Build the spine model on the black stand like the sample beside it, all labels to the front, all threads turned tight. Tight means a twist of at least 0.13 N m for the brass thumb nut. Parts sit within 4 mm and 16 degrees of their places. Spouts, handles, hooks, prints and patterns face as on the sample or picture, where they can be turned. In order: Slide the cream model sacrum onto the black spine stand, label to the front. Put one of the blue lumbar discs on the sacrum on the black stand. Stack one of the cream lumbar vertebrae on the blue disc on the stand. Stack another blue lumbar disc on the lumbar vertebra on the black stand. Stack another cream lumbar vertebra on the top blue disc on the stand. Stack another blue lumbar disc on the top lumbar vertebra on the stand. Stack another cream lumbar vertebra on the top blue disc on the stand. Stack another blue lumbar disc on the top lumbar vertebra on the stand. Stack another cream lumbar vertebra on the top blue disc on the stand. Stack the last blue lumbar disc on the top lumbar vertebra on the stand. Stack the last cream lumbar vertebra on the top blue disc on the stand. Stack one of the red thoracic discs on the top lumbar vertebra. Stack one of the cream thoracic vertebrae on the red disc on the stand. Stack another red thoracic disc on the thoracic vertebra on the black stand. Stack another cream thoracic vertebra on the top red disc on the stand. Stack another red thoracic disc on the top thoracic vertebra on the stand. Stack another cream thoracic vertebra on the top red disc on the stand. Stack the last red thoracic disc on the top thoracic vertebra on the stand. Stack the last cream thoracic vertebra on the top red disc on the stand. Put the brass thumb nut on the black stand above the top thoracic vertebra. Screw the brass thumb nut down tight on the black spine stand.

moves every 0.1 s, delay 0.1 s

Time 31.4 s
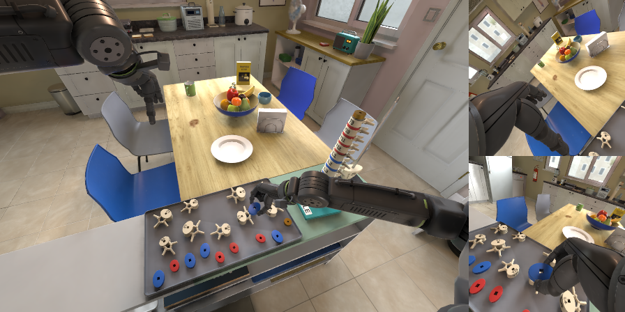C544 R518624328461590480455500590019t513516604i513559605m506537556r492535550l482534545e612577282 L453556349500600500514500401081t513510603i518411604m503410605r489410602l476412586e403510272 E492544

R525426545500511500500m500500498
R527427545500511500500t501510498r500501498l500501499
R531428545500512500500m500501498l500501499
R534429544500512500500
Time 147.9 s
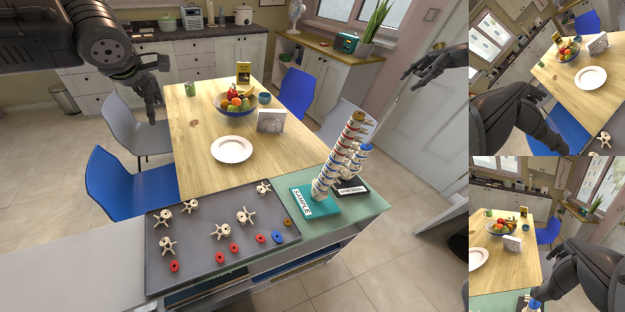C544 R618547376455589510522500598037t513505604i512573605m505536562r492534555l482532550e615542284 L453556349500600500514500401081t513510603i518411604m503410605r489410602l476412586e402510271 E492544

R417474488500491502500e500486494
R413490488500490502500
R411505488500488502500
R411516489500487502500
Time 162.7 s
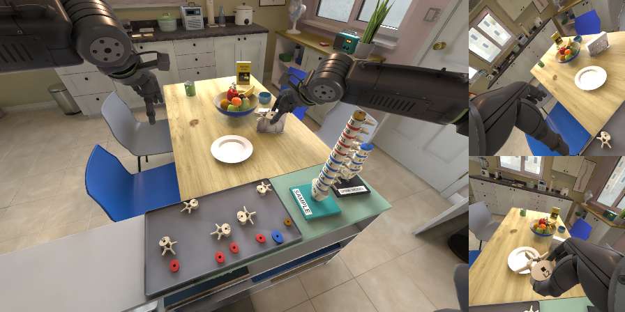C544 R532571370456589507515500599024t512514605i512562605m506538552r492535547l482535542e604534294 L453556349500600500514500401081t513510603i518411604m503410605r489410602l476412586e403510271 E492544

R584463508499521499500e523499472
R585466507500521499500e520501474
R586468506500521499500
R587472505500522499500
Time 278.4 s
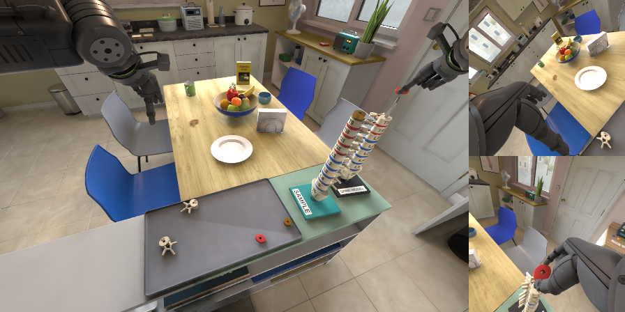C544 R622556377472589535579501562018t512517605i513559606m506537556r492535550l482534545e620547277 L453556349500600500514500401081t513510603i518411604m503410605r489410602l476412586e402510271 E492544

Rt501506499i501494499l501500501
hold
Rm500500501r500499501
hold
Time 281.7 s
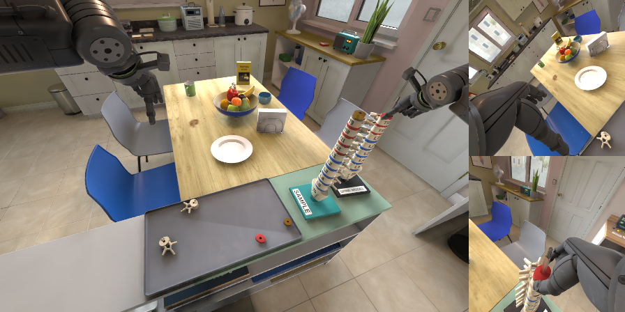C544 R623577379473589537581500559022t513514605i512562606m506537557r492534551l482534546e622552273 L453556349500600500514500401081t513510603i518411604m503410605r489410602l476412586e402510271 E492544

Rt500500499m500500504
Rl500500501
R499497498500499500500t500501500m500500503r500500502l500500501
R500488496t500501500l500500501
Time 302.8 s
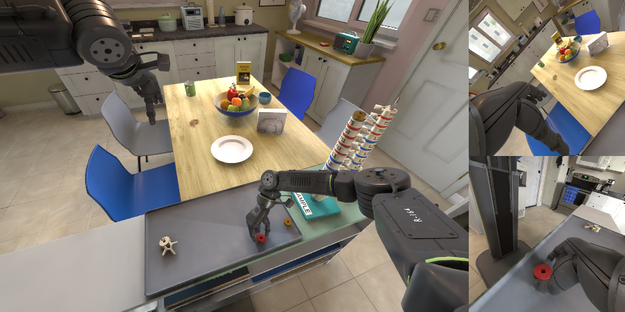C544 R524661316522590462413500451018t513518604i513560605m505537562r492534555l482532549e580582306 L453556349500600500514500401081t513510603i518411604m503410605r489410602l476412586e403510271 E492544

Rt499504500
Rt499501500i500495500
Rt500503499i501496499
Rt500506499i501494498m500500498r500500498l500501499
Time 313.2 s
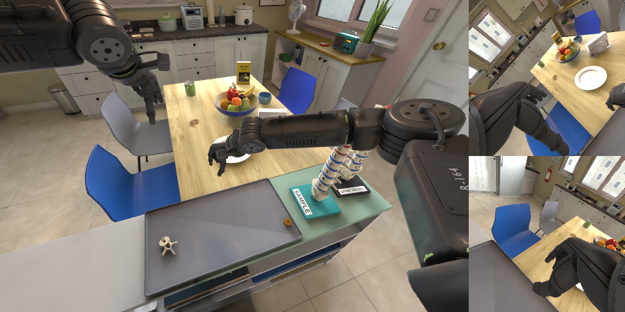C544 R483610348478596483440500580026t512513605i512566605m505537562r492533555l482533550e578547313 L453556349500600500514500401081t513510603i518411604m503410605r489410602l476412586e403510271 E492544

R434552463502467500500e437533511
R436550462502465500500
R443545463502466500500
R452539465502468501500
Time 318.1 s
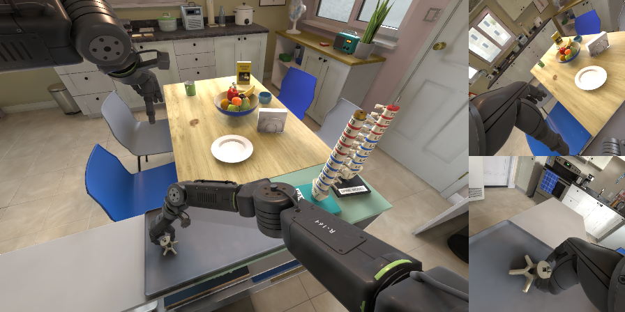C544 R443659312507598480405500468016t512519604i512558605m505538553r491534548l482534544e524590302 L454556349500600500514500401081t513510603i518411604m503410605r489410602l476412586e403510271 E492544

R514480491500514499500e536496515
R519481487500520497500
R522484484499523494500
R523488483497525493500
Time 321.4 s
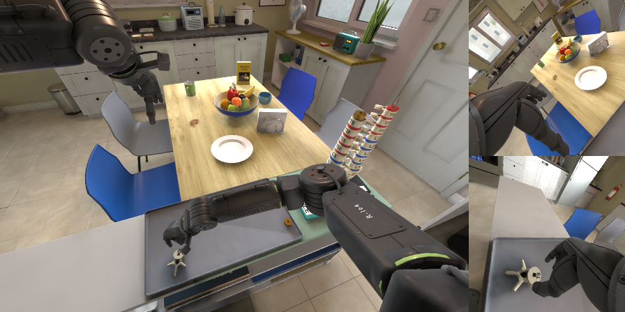C544 R456649304499596473407509535026t513513604i513567605m505536562r492533555l483532549e550583311 L454556349500600500514500401081t513510603i518411604m503410605r489410602l476412586e403510271 E492544

R495491510489477504500
R495495509487477507500l500501501
R497499507485476509500
R497502505484476511500
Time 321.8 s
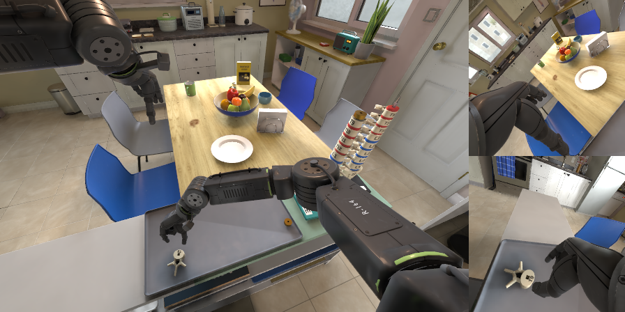C544 R455646308506593463401510510027t513512604i513567605m505536562r492533555l482532550e546581312 L454556349500600500514500401081t513510603i518411604m503410605r489410602l476412586e403510271 E492544

R498505502486479509500
R499506500489482506500
R500505498493488502500
R500502498497493501500
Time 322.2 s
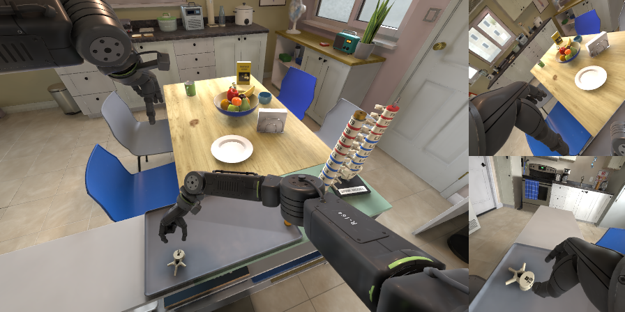C544 R454647309508586450401501486027t513512604i513567605m505536562r492533555l482533550e538589307 L454556349500600500514500401081t513510603i518411604m503410605r489410602l476412586e403510271 E492544

hold
hold
hold
hold
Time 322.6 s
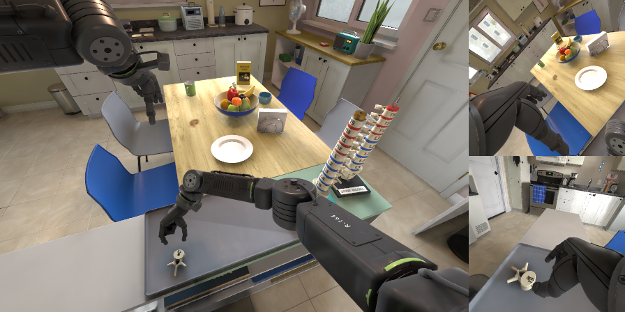C544 R454648309510585448402500479027t513512604i513567605m505536562r492533555l482533550e534590305 L454556349500600500514500401081t513510603i518411604m503410605r489410602l476412586e403510271 E492544

R504506491500499500500
R507513483500499499500
R509521479e507510496
R508525481e504511494
R506524487
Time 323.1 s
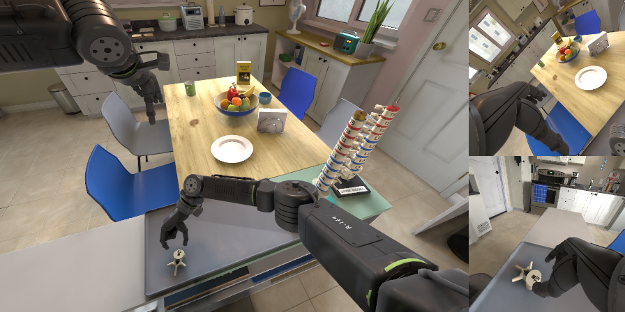C544 R455651305512585448402500479027t513512604i513567605m505536562r492533555l482533550e536592305 L454556349500600500514500401081t513510603i518411604m503410605r489410602l476412586e403510271 E492544

R503520493t500503500i500497500
R502513497t500505500i500495500
R501508499i500495500
Rt500505500i500495500
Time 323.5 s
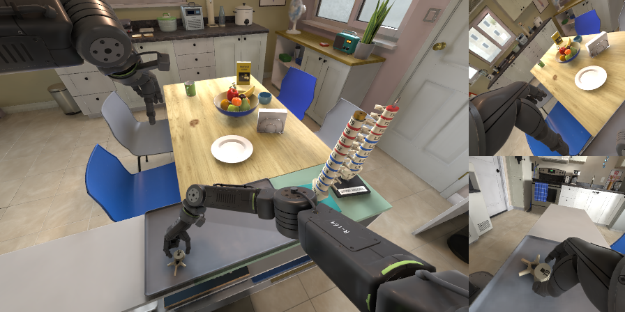C544 R456658302512585448402500479024t513514605i513564606m505536562r492533555l482533550e536595303 L454556349500600500514500401081t513510603i518411604m503410605r489410602l476412586e403510271 E492544

Rt500504500i500495500
Rt500504500i500494500
Ri501495499
Rt500511498i501489497m500500498r500501498l500500498
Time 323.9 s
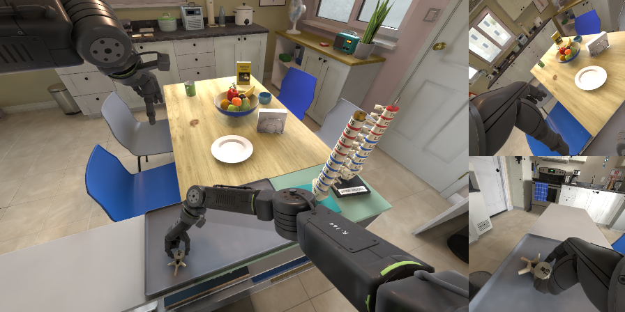C544 R456659302512585448402500479018t513517605i513560606m505536562r492533555l482533550e535595302 L454556349500600500514500401081t513510603i518411604m503410605r489410602l476412586e403510271 E492544

Rt501518495i502483495m500500497r500500497
Rt501519495
Rt501520495i502482495m500500497r500500498l501500498
R501497499t501519495m500500497r500500498
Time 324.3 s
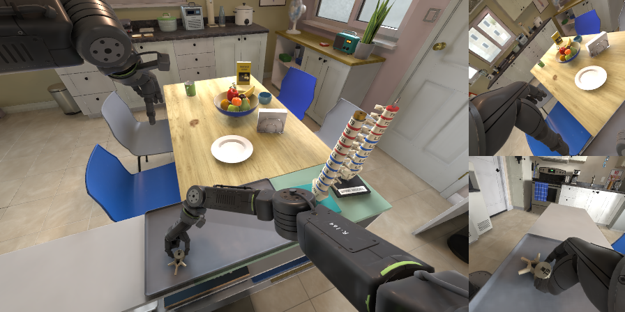C544 R456659302512585448402500479016t513519604i513559605m505536559r492533553l482533548e535595302 L454556349500600500514500401081t513510603i518411604m503410605r489410602l476412586e403510271 E492544

R502489499500502500500r500500498l501500498
R503477500500506500500m500500497r500500498l500500498
R507461505500513500500
R513447509500521501500m500500498r500500498l500500498e551474522
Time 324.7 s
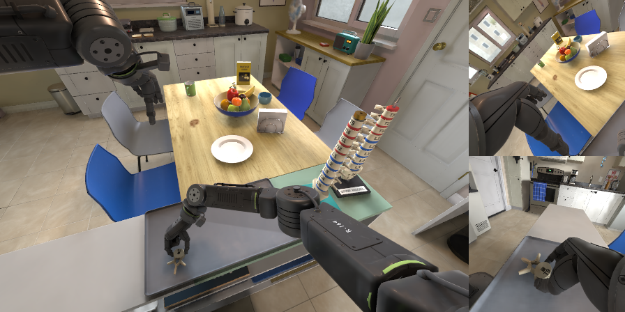C544 R457656302510585448402501482016t513519604i512559605m505537556r492534550l483533546e538594304 L454556349500600500514500401081t513510603i518411604m503410605r489410602l476412586e403510271 E492544

R522436515500527501500e563464524
R530428520499530501500m500501498r500501498l500501498
R537426525499531500500
R541426528499530500500
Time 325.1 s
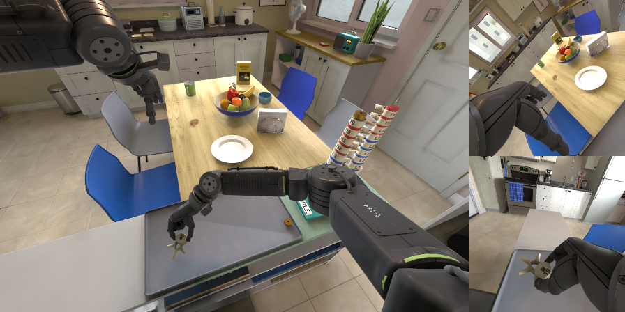C544 R462636308495585448400500510017t513519604i512559605m505537554r492534548l482534544e555584311 L454556349500600500514500401081t513510603i518411604m503410605r489410602l476412586e403510271 E492544

R545428530499529500500e563449501
R548430531499528501500r499501499l500501499e561451494
R550433532499528501500e560453487
R552435533499528501500
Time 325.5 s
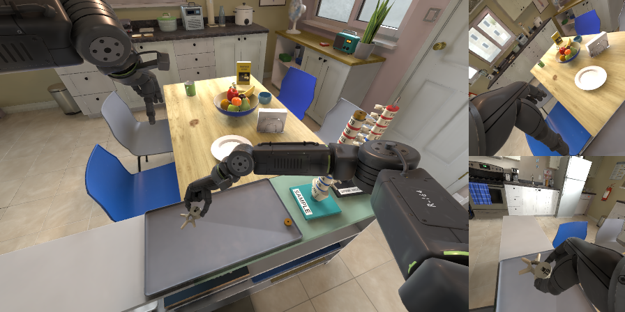C544 R476614318479585452409500541017t513519604i512559605m505537553r492535547l482535543e576568312 L453556349500600500514500401081t513510603i518411604m503410605r489410602l476412586e403510271 E492544

R555438533499528500500
R557440533499527500500
R559442533499527500500
R560444534500527500500
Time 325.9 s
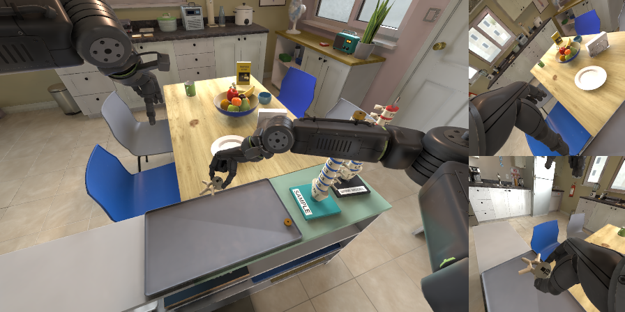C544 R492595329464584460425500566017t513519604i512559605m505537553r491535547l482535543e594556305 L453556349500600500514500401081t513510603i518411604m503410605r489410602l476412586e403510271 E492544

R563446533500527500500e538477466
R564448533500527500500e534480466
R567451532500528500500e531482465
R568453532500528499500
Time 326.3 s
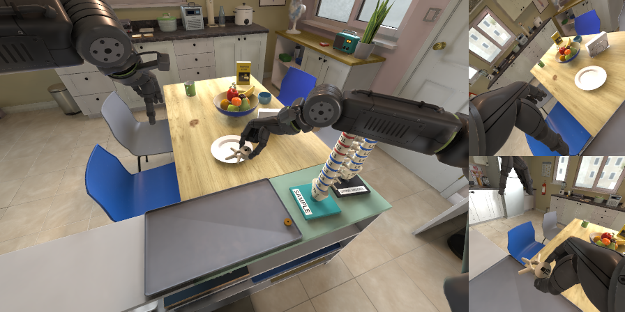C544 R511578340454584472448500585017t513519604i512559605m505537553r491535547l482535543e607548295 L453556349500600500514500401081t513510603i518411604m503410605r489410602l476412586e403510271 E492544

R570456532500529499500
R572458531500529499500
R574461530500529500500
R576464529500529500500
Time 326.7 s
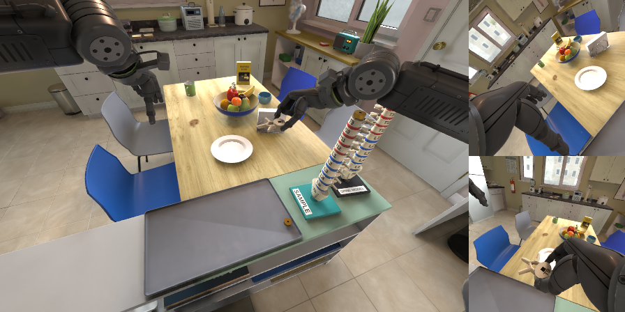C544 R533564350448584487476500597017t513519604i512559605m505537553r491535547l482535543e615544284 L453556349500600500514500401081t513510603i518411604m503410605r489410602l476412586e403510271 E492544

R577467528500530500500
R579470527500531500500
R580474526499532499500e507496486
R582478525499532499500e506496487
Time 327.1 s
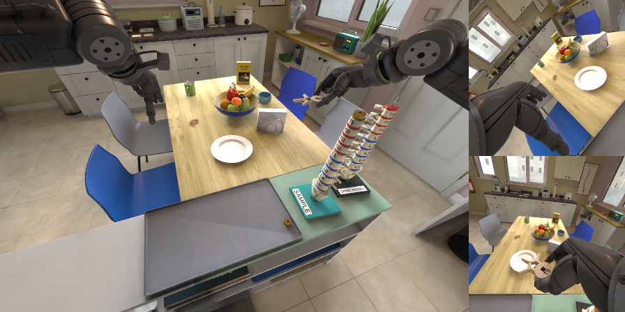C544 R556554360445584505508500600017t513519604i512559605m505537553r491535547l482535543e619544277 L453556349500600500514500401081t513510603i518411604m503410605r489410602l476412586e403510271 E492544

R583483523500533499500e505497489
R584487521500534499500e504499491
R585493520500535499500e503501493
R584499518500536499500e501500498
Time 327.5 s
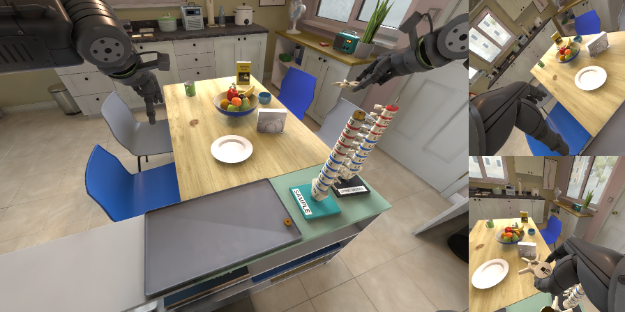C544 R582548368450584523542500591017t513519604i512559605m505537553r491535547l482535543e621543273 L453556349500600500514500401081t513510603i518411604m503410605r489410602l476412586e403510272 E492544

R582506517500537499500
R578511515500537499500
R569516512500535499500
R557519510500532499500
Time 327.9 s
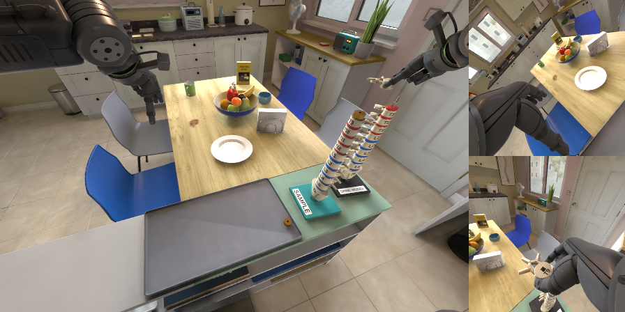C544 R608550375462584540573501568017t513519604i512559605m505537553r491535547l482535543e622543272 L453556349500600500514500401081t513510603i518411604m503410605r489410602l476412586e402510272 E492544

R542518508500526499500
R529516507500519499500
R516511504500511499500
R507506502500506499500
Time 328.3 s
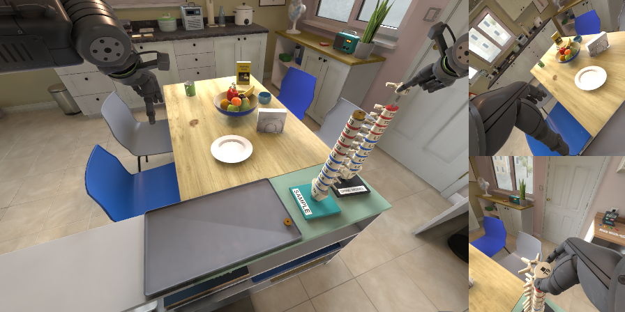C544 R622555378474584549589501546017t513519604i512559605m505537553r491535547l482535543e621544273 L453556349500600500514500401081t513510603i518411604m503410605r489410602l476412586e402510271 E492544

hold
hold
hold
hold
hold
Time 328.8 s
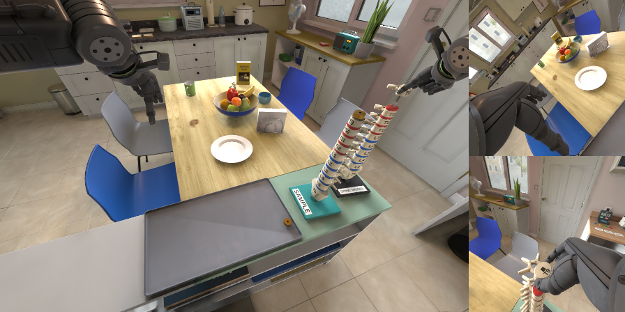C544 R623557378477584549590500543017t513519604i512559605m505537553r491535547l482535543e621544274 L453556349500600500514500401081t513510603i518411604m503410605r489410602l476412586e402510271 E492544

R498499498
R497499498
Rt500519495r500501500
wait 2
R499500499501500501500
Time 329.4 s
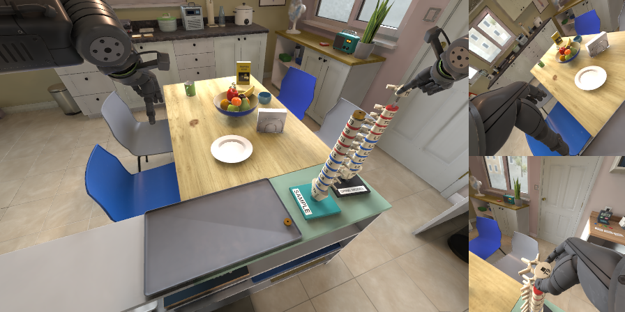C544 R623557378477584549590500543017t512519604i512559605m505537553r491536547l482535542e621545274 L453556349500600500514500401081t513510603i518411604m503410605r489410602l476412586e402510271 E492544

R498502499502500501500
R498505498
R498507498
R499509498
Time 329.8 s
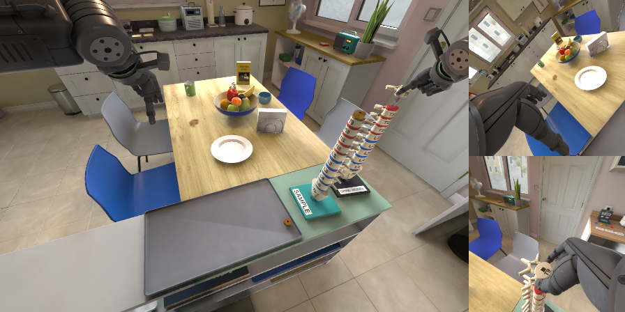C544 R623558378476583550590500543017t511519604i512559605m505537553r491536547l482535542e621545274 L453556349500600500514500401081t513510603i518411604m503410605r489410602l476412586e402510271 E492544

R499511499
R499513499
R499514499
R499514498
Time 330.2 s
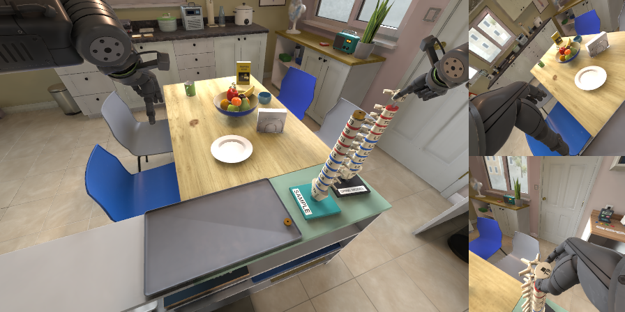C544 R623561378476583551590500543017t511519604i512559605m505537553r491536547l482535542e622546273 L453556349500600500514500401081t513510603i518411604m503410605r489410602l476412586e402510271 E492544

R499513498t502514497i502486497
R499510498t501505499i501495499
R499506499t500499500i500501500
Ri500501500
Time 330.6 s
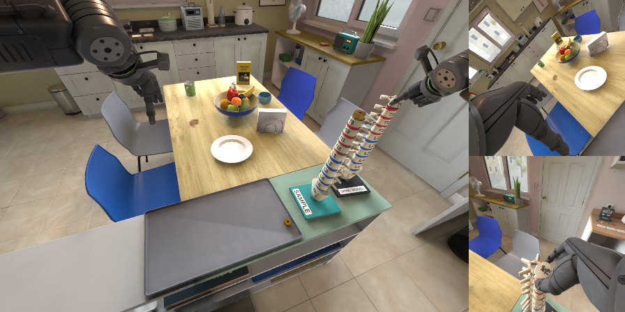C544 R623566378476583551590500543017t512519604i512560605m505537553r491536547l482535542e622547272 L453556349500600500514500401081t513510603i518411604m503410605r489410602l476412586e403510271 E492544

Rt500498500i500502500
Rt500498500i500502500
Rt500496500i500504500
Rt500497500i500503500m500500501r500500501l500500501
Rm500499505r500499504l500499503
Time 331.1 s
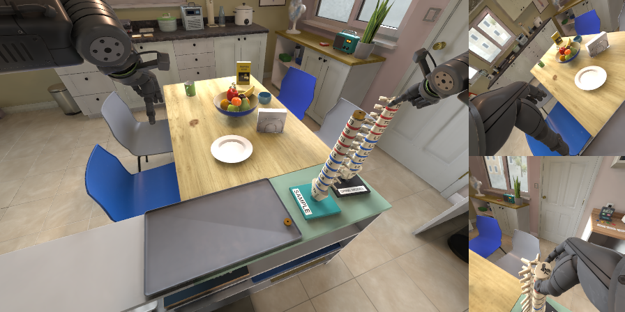C544 R623567378476583551590500543022t511515605i512563605m505537553r491536547l482535542e622547272 L453556349500600500514500401081t513510603i518411604m503410605r489410602l476412586e403510272 E492544

R499497498t501500500m500499506r500499503l501497503
R500489497500498500500i501500500m500499506r500499505l500499503
R500481495500496500500m500500505
R500480492499491499500r500500503l500500502
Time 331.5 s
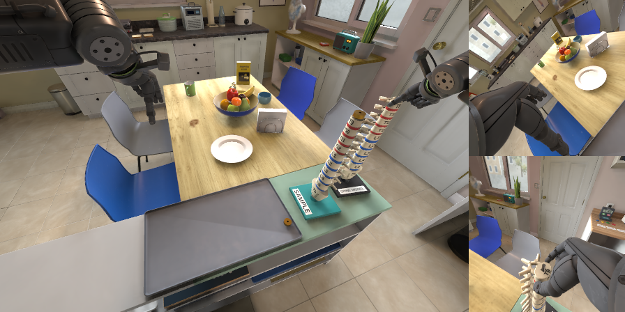C544 R623566378476583550590500543024t512514604i512565605m505536559r492535551l482533546e622547272 L453556349500600500514500401081t513510603i518411604m503410605r489410602l476412586e402510271 E492544

R500483489498487499500
R500487487497484498500r500500502
R500492483496482498500l500500501
R497505471495477496500l500500501
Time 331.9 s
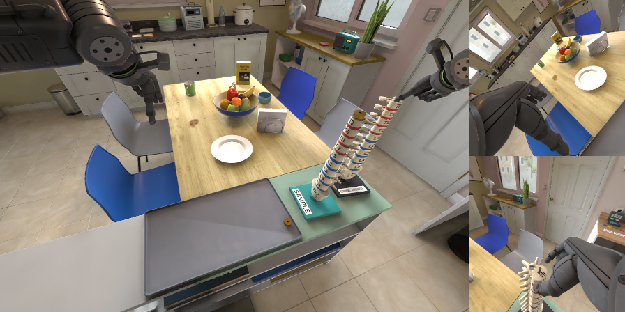C544 R623561376471584546585500553024t512514604i513565605m505536562r492535554l482533548e623547270 L453556349500600500514500401081t513510603i518411604m503410605r489410602l476412586e403510271 E492544

R493520456494471495500r500499501l500500501
R489536445494470494500l501500501
R486548440495471494500l501500501
R482556440495475494500e509520445 Le501500501
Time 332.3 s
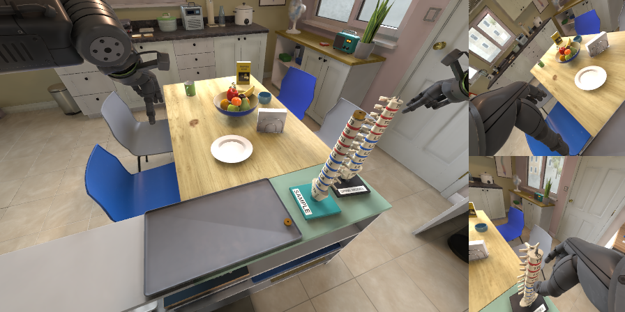C544 R621565364465588532567500574024t512514604i513565605m505536562r492534555l482533549e627550260 L453556349500600500514500401081t513510603i518411604m503410605r489410602l476412586e403510271 E492544

R479561443495478494500l500500501
R476565446495481494500
R473567449496483494500
R470568451496484494500e498510460
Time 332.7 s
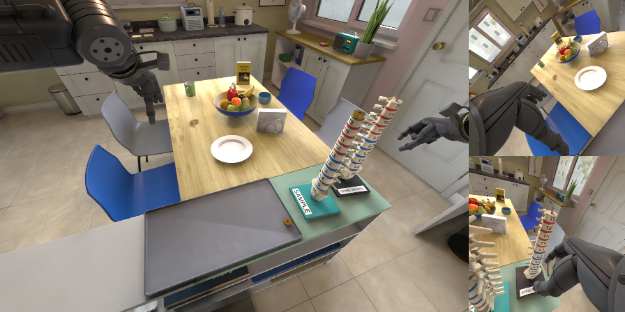C544 R616584347465592519547500588024t512514604i513565605m505536562r492534556l482533550e629556243 L453556349500600500514500401081t513510603i518411604m503410605r489410602l476412586e402510272 E492544

R467568454497485494500e497508467
R463569458497486493500e497506478
R459568462497487493500e498503488
R453567469497487492500e500502503
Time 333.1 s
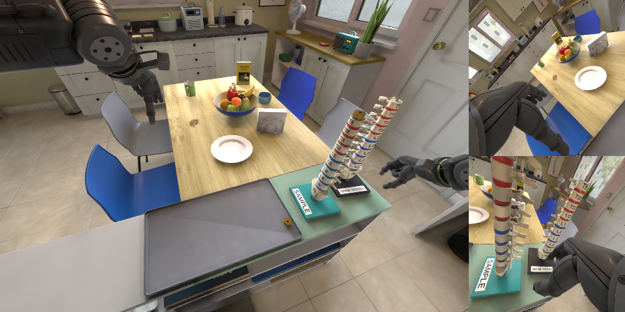C544 R607605332470595510532500595024t512514604i513565605m505536562r492534556l482533550e628558232 L453556349500600500514500401081t513510603i518411604m503410605r489410602l476412586e403510272 E492544

R447564476497488492500e502501520
R440560486497489490500e504495545
R435555495498490489500e501491571
R429547505498490488500e493493593
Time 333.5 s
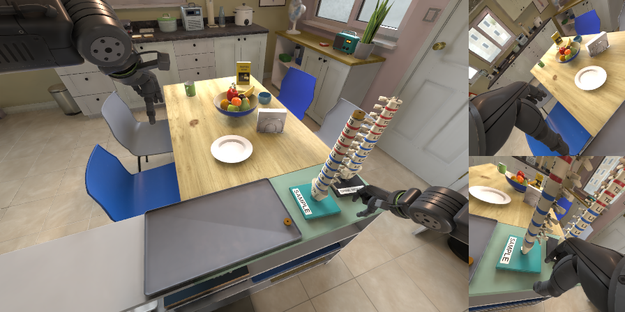C544 R592627324478597504519501598024t512514604i513565605m505536562r492534556l482533550e629559236 L453556350500600500514500401081t513510603i518411604m503410605r489410602l476412586e403510272 E492544

R426539513499491489500e481502602
R429531517500493489500e473511597
R436525516500495490500e466517585
R449521510500496492500e468517565
